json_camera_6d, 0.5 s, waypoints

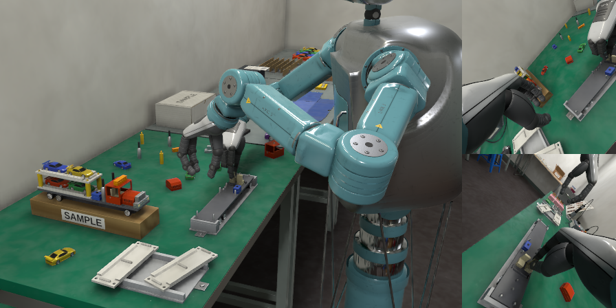R 3 48 1346, -2 95 33, -41 29 -87, 0, tips 15 39 124, 16 54 126, 6 45 63. L -60 34 1090, -1 93 36, 85 19 -49, 27, tips 15 -26 124, 24 -68 126, 6 -68 126. Base. Camera 589, 1 -93 -36
{"right": {"position": [0.003, 0.048, 1.346], "rotation": [0.913, 0.148, -0.381, -0.408, 0.290, -0.866], "gripper": 0.000, "thumb": [0.015, 0.039, 0.124], "index": [0.016, 0.054, 0.126], "middle": [0.006, 0.045, 0.063]}, "left": {"position": [-0.060, 0.034, 1.090], "rotation": [0.524, -0.302, 0.796, 0.851, 0.192, -0.488], "gripper": 0.027, "thumb": [0.015, -0.026, 0.124], "index": [0.024, -0.068, 0.126], "middle": [0.006, -0.068, 0.126]}, "base": [0.000, 0.000, 0.000]}

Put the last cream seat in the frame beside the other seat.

{"right": {"position": [0.003, 0.058, 1.349], "rotation": [0.913, 0.149, -0.381, -0.408, 0.291, -0.865], "gripper": 0.000, "thumb": [0.017, 0.049, 0.120], "index": [0.018, 0.044, 0.122], "middle": [0.006, 0.045, 0.063]}, "left": {"position": [-0.060, 0.034, 1.091], "rotation": [0.524, -0.302, 0.796, 0.851, 0.192, -0.488], "gripper": 0.027, "thumb": [0.015, -0.026, 0.124], "index": [0.024, -0.068, 0.126], "middle": [0.006, -0.068, 0.126]}, "base": [0.000, 0.000, 0.000]}
